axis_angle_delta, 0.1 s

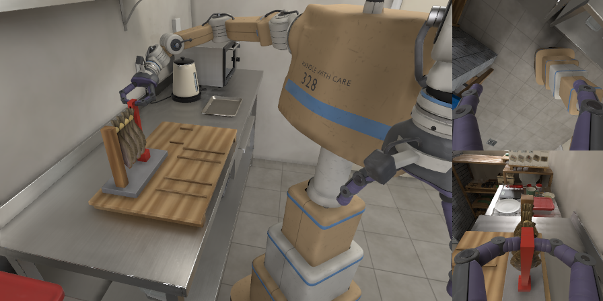R 505 -397 1181, 59 69 -41, 76 -65 1, 10, tips 0 -14 130, 0 13 130. L 321 345 1268, 0 0 -100, 0 -100 0, 126, tips 0 75 146, 0 -74 147. Base. Camera 601 453 1531, -38 -75 -54, -89 45 1

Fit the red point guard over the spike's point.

right position: 0.0 0.0 -0.5; gripper: 0.0; thumb: 0.0 1.2 -0.8; index: 0.0 -2.0 -1.2
left rotation: -0.69 -0.72 0.07 0.1
base: 0.0 0.0 0.0
